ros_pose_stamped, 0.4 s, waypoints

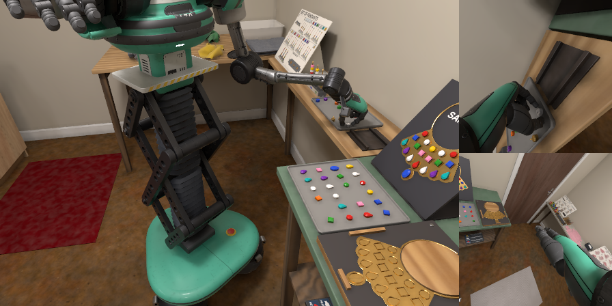R 342 -377 1263, 0 0 -100, 100 0 0, 30, tips 55 104 74, 27 143 97, 5 153 102, -18 145 97, -40 123 85. L 398 443 821, -32 28 -91, -67 -74 1, 12, tips 15 -28 125, 15 -65 126, 7 -44 75, -10 -40 66, -21 -39 59. Base. Camera 799 -507 1334, -62 57 -55, 70 72 -4
right_pose: {position: {x: 0.3419, y: -0.3774, z: 1.2631}, orientation: {x: -0.707, y: -0.707, z: -0.001, w: 0.002}}
right_gripper: {position: 0.0295}
right_thumb: {thumb_x: 0.0552, thumb_y: 0.1037, thumb_z: 0.0744}
right_index: {index_x: 0.0266, index_y: 0.1431, index_z: 0.0972}
right_middle: {middle_x: 0.0045, middle_y: 0.1533, middle_z: 0.1022}
right_ring: {ring_x: -0.0176, ring_y: 0.1447, ring_z: 0.0973}
right_little: {little_x: -0.0398, little_y: 0.1226, little_z: 0.0854}
left_pose: {position: {x: 0.3982, y: 0.4425, z: 0.8213}, orientation: {x: -0.910, y: 0.352, z: 0.205, w: 0.074}}
left_gripper: {position: 0.0117}
left_thumb: {thumb_x: 0.0152, thumb_y: -0.0279, thumb_z: 0.1246}
left_index: {index_x: 0.0149, index_y: -0.0653, index_z: 0.1257}
left_middle: {middle_x: 0.0067, middle_y: -0.0439, middle_z: 0.0745}
left_ring: {ring_x: -0.0095, ring_y: -0.0398, ring_z: 0.0658}
left_little: {little_x: -0.0214, little_y: -0.0392, little_z: 0.0593}
base: {forward: 0.0000, left: 0.0000, turn_left: 0.000}

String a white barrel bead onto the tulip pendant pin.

right_pose: {position: {x: 0.3418, y: -0.3774, z: 1.2631}, orientation: {x: -0.707, y: -0.707, z: -0.001, w: 0.002}}
right_gripper: {position: 0.0294}
right_thumb: {thumb_x: 0.0552, thumb_y: 0.1036, thumb_z: 0.0744}
right_index: {index_x: 0.0267, index_y: 0.1432, index_z: 0.0971}
right_middle: {middle_x: 0.0045, middle_y: 0.1534, middle_z: 0.1013}
right_ring: {ring_x: -0.0178, ring_y: 0.1444, ring_z: 0.0978}
right_little: {little_x: -0.0399, little_y: 0.1226, little_z: 0.0853}
left_pose: {position: {x: 0.3984, y: 0.4425, z: 0.8188}, orientation: {x: -0.910, y: 0.352, z: 0.205, w: 0.074}}
left_gripper: {position: 0.0125}
left_thumb: {thumb_x: 0.0153, thumb_y: -0.0277, thumb_z: 0.1247}
left_index: {index_x: 0.0148, index_y: -0.0652, index_z: 0.1257}
left_middle: {middle_x: 0.0067, middle_y: -0.0440, middle_z: 0.0747}
left_ring: {ring_x: -0.0096, ring_y: -0.0397, ring_z: 0.0658}
left_little: {little_x: -0.0212, little_y: -0.0393, little_z: 0.0591}
